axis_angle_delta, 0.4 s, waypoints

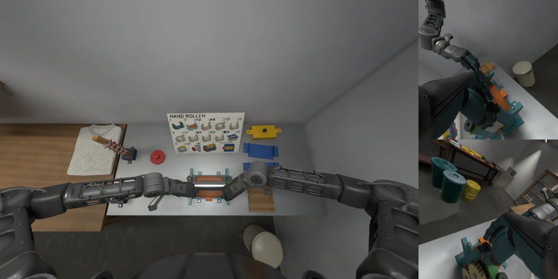R 221 -105 977, 0 1 -100, -54 84 1, 28, tips 15 25 124, 24 67 126, 6 68 126, -10 40 66. L 224 105 976, 0 0 -100, 8 100 0, 28, tips 15 -25 125, 24 -68 126, 7 -68 126, -10 -40 66. Base. Head 0 69. Camera 216 0 1722, 36 0 -93, 0 -100 0

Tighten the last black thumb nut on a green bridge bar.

right position: 0.0 0.0 0.0; rotation: -0.01 0.00 1.00 37.3; gripper: 2.9; thumb: 0.0 0.0 0.0; index: 0.0 0.1 0.0; middle: 0.0 0.1 0.0; ring: 0.0 0.0 0.0
left position: 0.0 0.0 0.0; rotation: -0.01 -0.01 1.00 37.0; gripper: 2.8; thumb: 0.0 0.0 0.0; index: 0.0 0.0 0.0; middle: 0.0 0.0 0.0; ring: 0.0 0.0 0.0
base: 0.0 0.0 0.0
